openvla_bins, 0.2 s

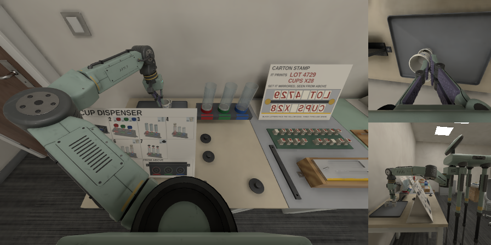R -128 -114 677, 15 63 76, -99 10 12, 3. Base. Head 0 50. Camera 555, 0 -64 -77

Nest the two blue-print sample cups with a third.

128 135 137 128 128 128 0 128 128 128 128 128
